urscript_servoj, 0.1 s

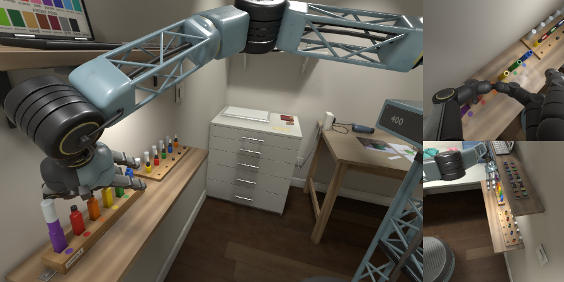R joints 21 82 66 77 72 -88 28, 905 32 117, 25 -53 -81, -86 -50 6, 5, tips 0 -16 158, 30 110 168, 0 12 160, -30 110 168. Torso joints 691. Base. Camera 646 447 443, -3 -91 -41, -100 0 7
servoj([0.3651, 1.4398, 1.1588, 1.3526, 1.2552, -1.5283, 0.4867])
rq_move(247)
set_thumb([0.000, -0.016, 0.158])
set_index([0.030, 0.110, 0.168])
set_middle([0.000, 0.012, 0.160])
set_ring([-0.030, 0.110, 0.168])
set_torso([0.691])
set_base([0.000, 0.000, 0.0000])

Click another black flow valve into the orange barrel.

servoj([0.3641, 1.4435, 1.1553, 1.3515, 1.2514, -1.5244, 0.4894])
rq_move(255)
set_thumb([0.000, -0.014, 0.157])
set_middle([0.000, 0.009, 0.159])
set_base([0.000, 0.000, 0.0004])
